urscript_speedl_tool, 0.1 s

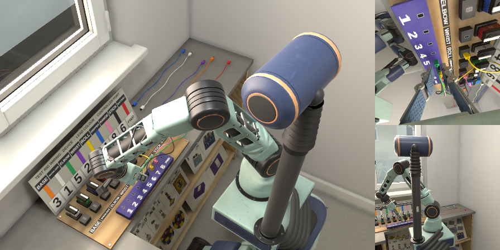R -159 1107 770, 23 86 45, -88 -1 47, 20. Base. Camera 1187, 0 74 67, 100 0 0

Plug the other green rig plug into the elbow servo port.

speedl(in_tool([-0.154, -0.003, -0.141, 0.01, -0.09, -0.71]), a=5)
rq_move(201)
set_base([0.000, 0.000, 0.00])
